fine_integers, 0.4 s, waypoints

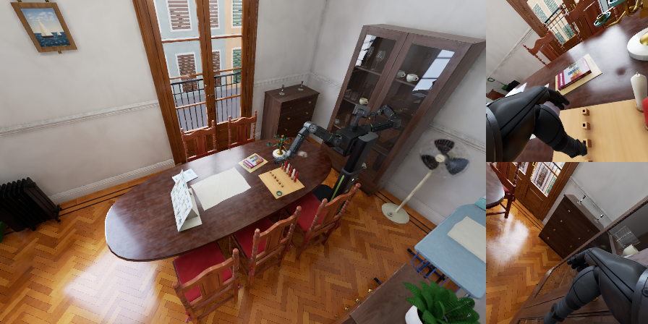R 215 -644 343, 0 0 -100, 100 0 0, 81, tips 13 -10 103, 18 89 104, 3 90 105, -11 90 102, -24 88 86. L 270 661 163, -2 -1 -100, -88 -47 2, 68, tips 13 1 104, 20 -80 106, 5 -80 105, -8 -34 55, -18 -33 50. Base. Camera -795 1778 1497, 63 -41 -66, -52 -85 3
21472,-64403,34316,-22192,-22199,-12,8060,1254,-1038,10328,1775,8902,10426,331,8964,10527,-1054,8992,10217,-2363,8787,8575,27029,66102,16338,26799,-16100,-148,6795,1261,96,10449,2012,-7963,10559,496,-7954,10535,-845,-3354,5541,-1762,-3254,4977,0,0,0

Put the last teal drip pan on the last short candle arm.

21457,-64388,34322,-22201,-22204,7,8060,1252,-1034,10329,1776,8898,10428,330,8961,10529,-1056,8989,10218,-2363,8785,8576,13932,74990,10386,27921,-14207,-100,6794,1271,37,10452,2005,-7894,10555,490,-7889,10536,-849,-3354,5555,-1817,-3242,4899,-1,2,-2
